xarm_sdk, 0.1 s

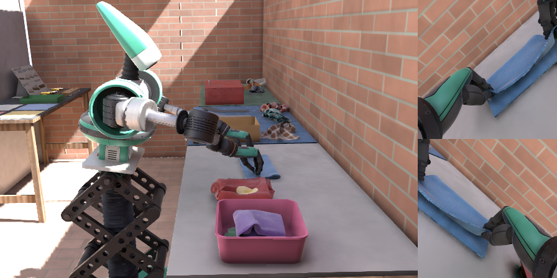R 532 25 34, 38 10 -92, 89 22 39, 0, tips 16 40 125, 22 52 126, 3 49 125, -12 47 122, -28 49 109. L 521 252 31, 38 -8 -92, -90 20 -39, 0, tips 18 -45 124, 23 -53 127, 5 -47 124, -12 -47 121, -28 -48 109. Base. Camera 348 -1544 600, 0 96 -27, 100 0 -2
right.set_servo_cartesian([531.8, 24.9, 33.8, 156.9, -0.2, 104.0])
right.set_gripper_position(0)
right.move_thumb(16.0, 40.2, 124.7)
right.move_index(21.5, 52.2, 126.2)
right.move_middle(2.9, 49.1, 125.4)
right.move_ring(-12.3, 47.0, 121.7)
right.move_little(-27.9, 49.1, 109.1)
left.set_servo_cartesian([521.3, 251.9, 30.9, -157.3, 0.1, -102.4])
left.set_gripper_position(0)
left.move_thumb(17.5, -44.7, 124.0)
left.move_index(22.5, -53.4, 126.6)
left.move_middle(4.9, -46.9, 124.5)
left.move_ring(-12.4, -46.8, 121.2)
left.move_little(-27.6, -48.4, 109.2)
base.move(0.0, 0.0, 0.0)

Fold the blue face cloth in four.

right.set_servo_cartesian([529.0, 24.7, 33.4, 157.1, -0.4, 104.0])
right.move_thumb(20.6, 78.7, 103.4)
right.move_index(18.5, 27.3, 114.0)
right.move_middle(4.9, 38.4, 119.2)
right.move_ring(-12.3, 47.9, 121.8)
right.move_little(-27.9, 49.9, 109.1)
left.set_servo_cartesian([518.6, 252.2, 31.0, -158.1, 0.0, -102.4])
left.move_thumb(20.5, -80.1, 103.6)
left.move_index(18.1, -27.0, 114.1)
left.move_middle(4.7, -38.8, 119.5)
left.move_ring(-12.3, -47.5, 122.1)
left.move_little(-27.5, -49.2, 109.2)
base.move(0.0, 0.1, 0.0)
